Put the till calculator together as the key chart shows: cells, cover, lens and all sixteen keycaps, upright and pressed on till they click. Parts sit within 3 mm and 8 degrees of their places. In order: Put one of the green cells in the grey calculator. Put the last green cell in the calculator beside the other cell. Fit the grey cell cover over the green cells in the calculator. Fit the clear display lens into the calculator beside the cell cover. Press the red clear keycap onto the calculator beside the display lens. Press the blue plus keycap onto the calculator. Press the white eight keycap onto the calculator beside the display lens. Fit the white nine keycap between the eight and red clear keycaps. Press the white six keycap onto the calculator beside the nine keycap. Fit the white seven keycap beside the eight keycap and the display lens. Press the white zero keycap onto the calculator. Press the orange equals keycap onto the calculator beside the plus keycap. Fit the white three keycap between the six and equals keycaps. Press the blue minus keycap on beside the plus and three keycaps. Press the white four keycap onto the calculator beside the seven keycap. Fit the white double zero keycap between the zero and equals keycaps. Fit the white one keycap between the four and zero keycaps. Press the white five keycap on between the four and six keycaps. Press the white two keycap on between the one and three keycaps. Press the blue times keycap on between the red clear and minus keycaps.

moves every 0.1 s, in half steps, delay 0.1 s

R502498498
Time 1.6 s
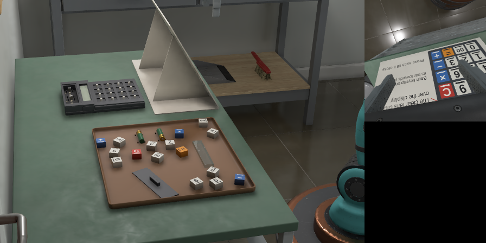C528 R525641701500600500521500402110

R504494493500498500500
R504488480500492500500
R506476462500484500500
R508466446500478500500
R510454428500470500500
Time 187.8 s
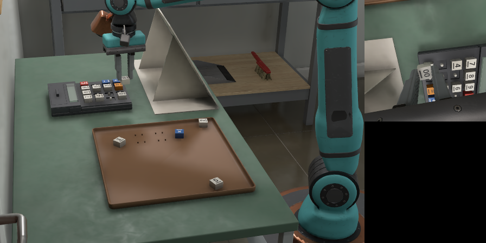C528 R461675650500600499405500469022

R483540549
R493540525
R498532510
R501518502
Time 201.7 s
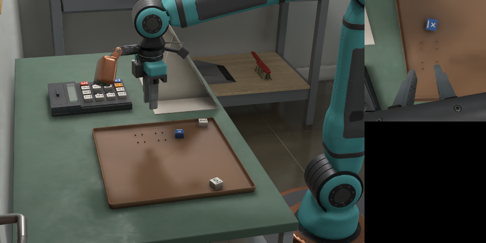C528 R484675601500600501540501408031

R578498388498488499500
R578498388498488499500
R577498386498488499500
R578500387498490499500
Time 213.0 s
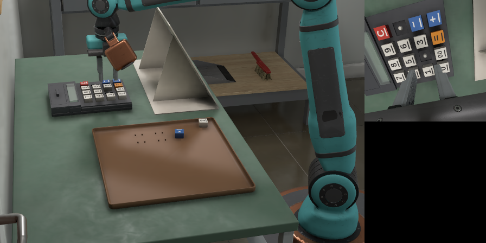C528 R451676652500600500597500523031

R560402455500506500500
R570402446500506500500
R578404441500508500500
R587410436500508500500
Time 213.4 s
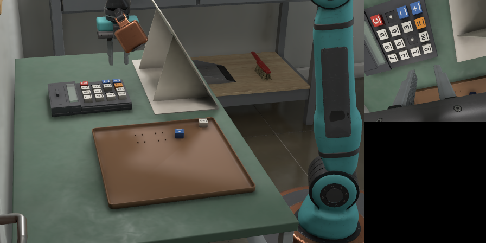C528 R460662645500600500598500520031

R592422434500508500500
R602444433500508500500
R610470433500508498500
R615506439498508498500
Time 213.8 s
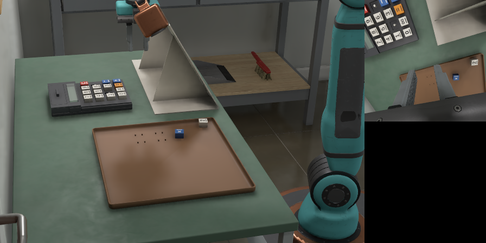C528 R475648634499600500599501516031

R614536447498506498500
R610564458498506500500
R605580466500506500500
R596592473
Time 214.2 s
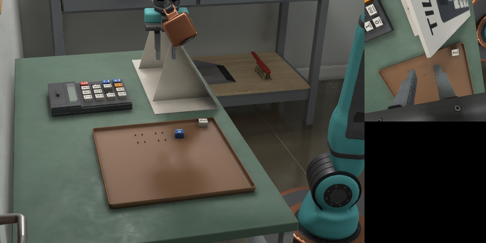C528 R494652625500600500599500511031

R587596479500504500500
R574598483498504500500
R565594486498504500500
R551590488
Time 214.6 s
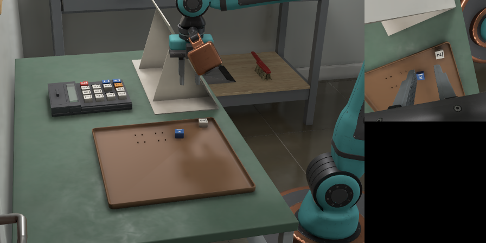C528 R511671620500600500600500508031

R541584491
R526574496500502500500
R518564497
R508552499
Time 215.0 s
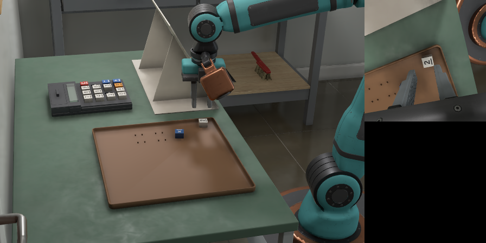C528 R518686619500600500600500507031

R504542500
R502528500
R502518500
hold
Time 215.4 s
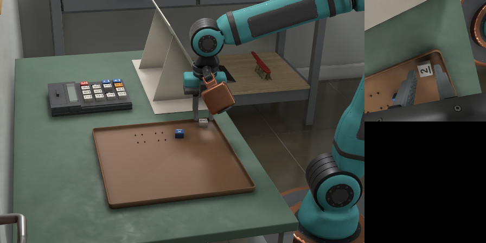C528 R518693619500600500600500507031

hold
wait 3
R502498502
hold
R502500502
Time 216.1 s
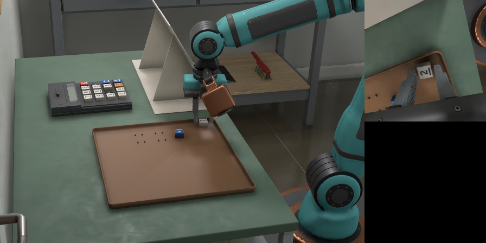C528 R518694619500600500600500507031

hold
hold
hold
R502498500500500500469
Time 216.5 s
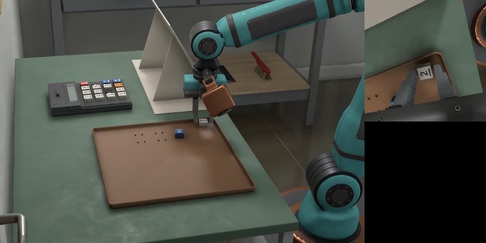C528 R518694619500600500600500507031

hold
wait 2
R502496500
R502488500
R502476502
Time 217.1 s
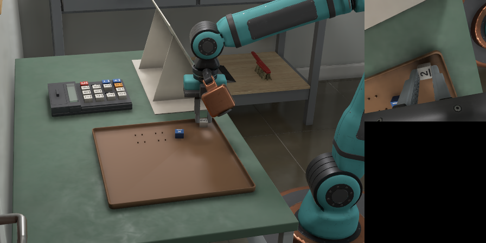C528 R518694619500600500600500507022

R508462503
R514452503500502500500
R526442504500506500500
R536436506500508500500
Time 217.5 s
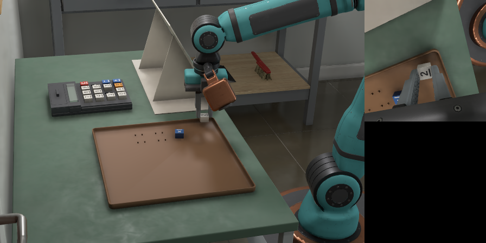C528 R519689619500600500600500506022

R544424508500508500500
R548412512500508500500
R548396513500510500500
R546386515500510500500
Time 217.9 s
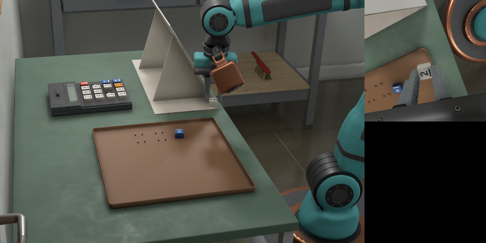C528 R527675621500600500600500501022

R534374516500510500500
R512374516
R466396513500498498500
R418432507502488498500
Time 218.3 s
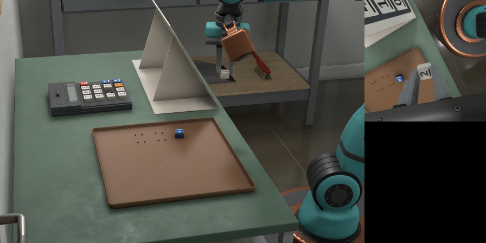C528 R532656623499600500600501496022

R382476502502482498500
R366508498500480500500
R364530496500478500500
R368542496500478502500
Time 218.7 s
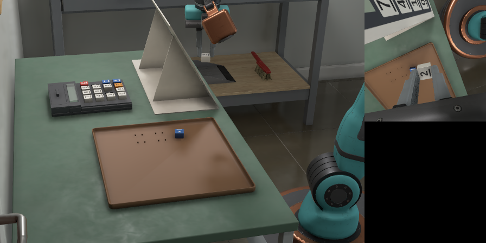C528 R515648624500600500600500504022

R370548496500478502500
R373550498500480502500
R374554502500480502500
R375556508500482502500
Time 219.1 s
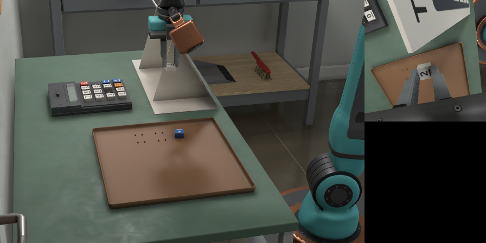C528 R492656623500600500599500517022

R378560518500482502500
R384562528500486500500
R400562550
R418560574
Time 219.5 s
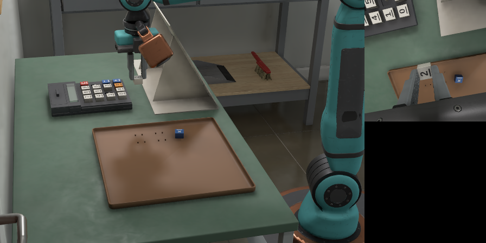C528 R471667626500600500596500528022

R442550593501502502500
R463542601501506502500
R473532596501508502500
R472524588
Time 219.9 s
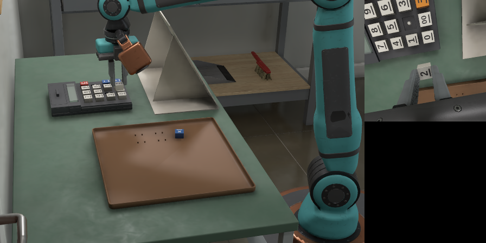C528 R458677640500600500596500528022

R467518572502504501500
R464512557
R471512538
R481516524
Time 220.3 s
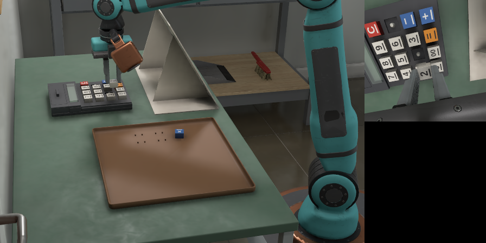C528 R452681654500600500597500525022

R491516510
R497514503
hold
R502502499
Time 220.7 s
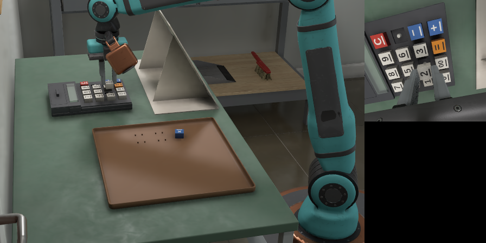C528 R450684656500600500597500525022

hold
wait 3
R503496497
hold
hold
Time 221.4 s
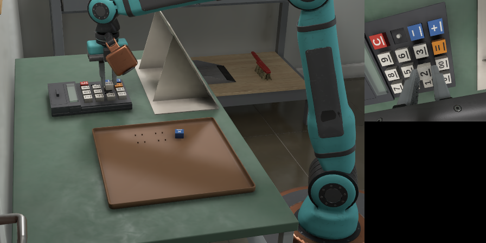C528 R450684656500600500597500525022

hold
hold
R502504499
R502510499
R502516499
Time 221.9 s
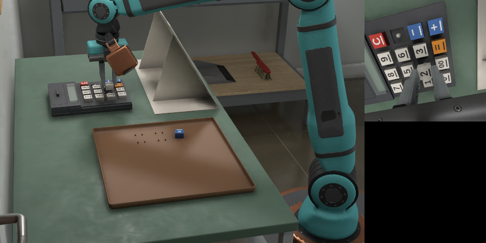C528 R450685656500600500597500525022

R502516499
R502512499
R500508498
hold
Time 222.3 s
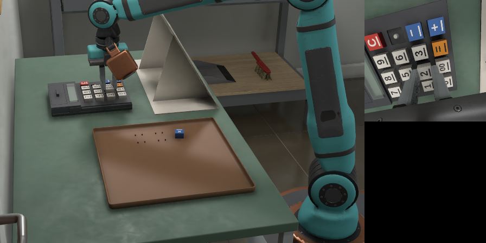C528 R450688656500600500597500525022

R500500498
R502498499
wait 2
R502496499500502500510
R502498499500502500509
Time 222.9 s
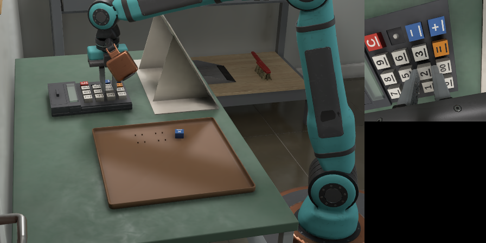C528 R450688656500600500597500525022

hold
hold
R502494499
R502488499
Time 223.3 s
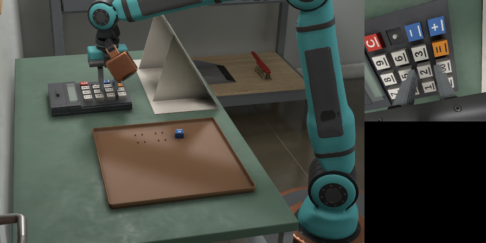C528 R450688656500600500597500524031

R497484497
R484486496
R477492494
R473498491
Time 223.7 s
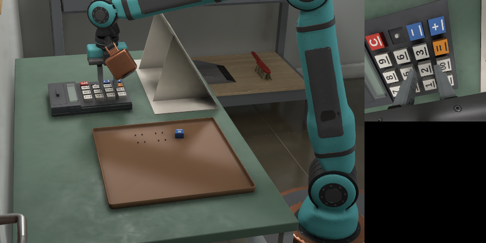C528 R448687656500600500597500524031

R481506493
R489512495
R498520500
R500524498
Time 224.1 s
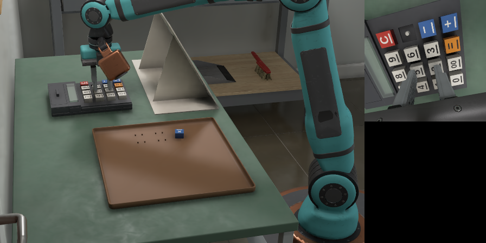C528 R445688655500600500597500524031

R502522499
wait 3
R502508499
R503494495
R511474482
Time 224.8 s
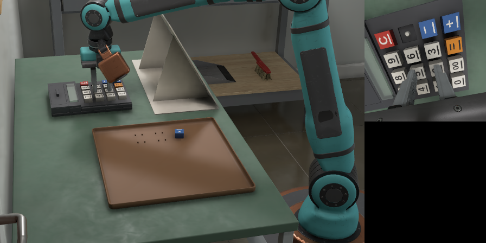C528 R445689655500600500597500524031

R519454465500502500500
R533438440500504502500
R545438418500508502500
R556448400500510500500
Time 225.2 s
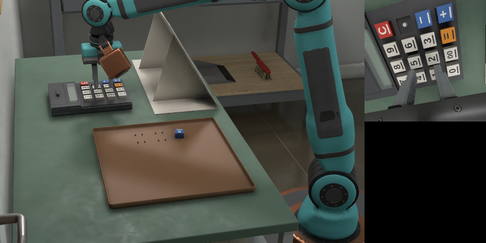C528 R447683650500600500597500523031

R565458392500510500500
R573472390500510500500
R583482393498510500500
R592490400498510500500
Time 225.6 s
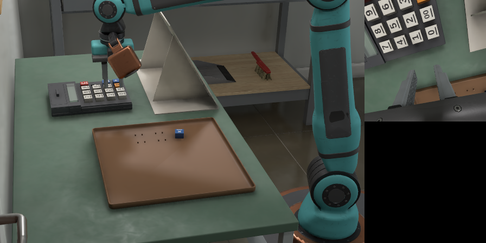C528 R457676633500600501599500517031

R601494408498510500500
R608500418498510500500
R614508427498510500500
R615518438498510500500
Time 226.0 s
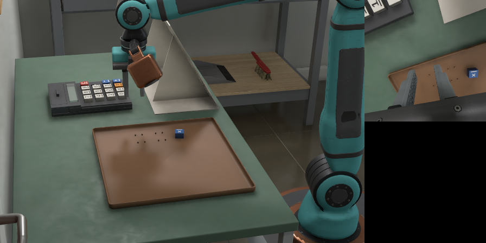C528 R476675615500600500599500510031

R612526446500510500500
R602536458500510500500
R586544465498508498500
R565552477498506498500
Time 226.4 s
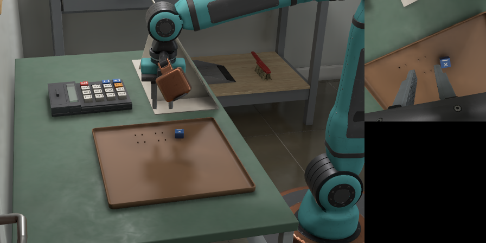C528 R493679606499600501600501505031

R545556483
R526552493
R512546496
R504534500
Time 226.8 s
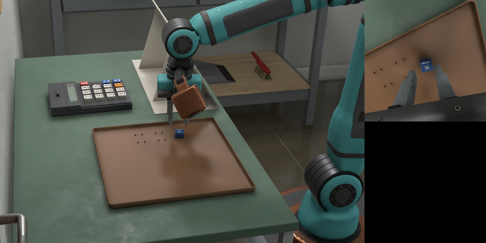C528 R502689603500600500600500502031

R502524500
hold
hold
hold
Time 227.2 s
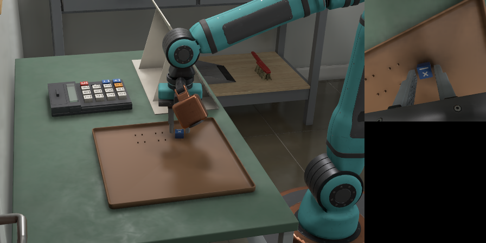C528 R502694603500600500600500502031

hold
hold
hold
R500498502
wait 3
R502498500500500502469
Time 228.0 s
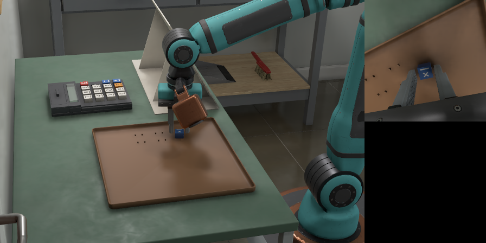C528 R502694603500600500600500502031

hold
hold
R502500500500500500500
R502496500
R502484500
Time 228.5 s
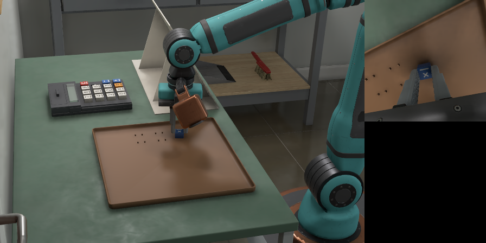C528 R502694603500600500600500502022

R500468502
R488450504500504500500
R472438505500510500500
R444434509500520500500
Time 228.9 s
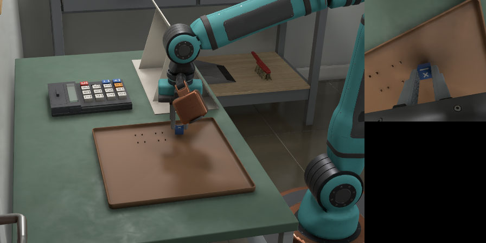C528 R501690603500600500600500502022

R418438514500530500500
R398448521500540500500
R389460524500544500500
R387470529500546500500
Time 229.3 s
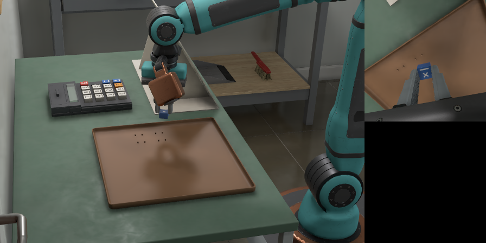C528 R487678606500600500599500483022

R387478536500546502500
R390486543502548501500
R394492553503548501500
R400496562501546502500
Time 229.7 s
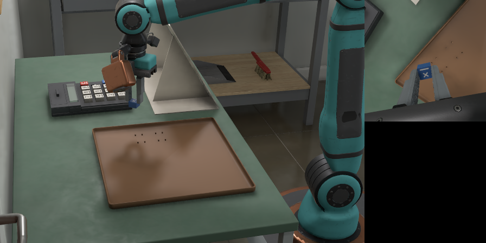C528 R467675612500600500590499456022

R407498573501544502500
R418498583501544502500
R428498592501544502500
R441498601501546502500
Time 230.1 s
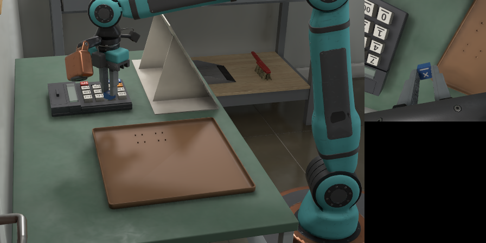C528 R453675623500600500577500436022

R451498608501546501500
R463496615501546501500
R469498618502546501500
R478500615502544501500
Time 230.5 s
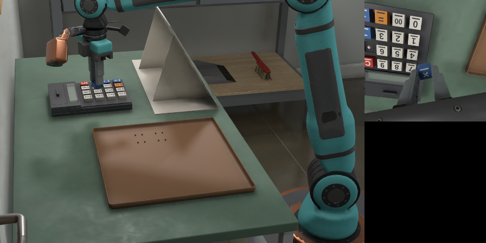C528 R443675641500600500556500417022

R482504610502542501500
R488512601500536500500
R491520589500528500500
R496532566503518499500
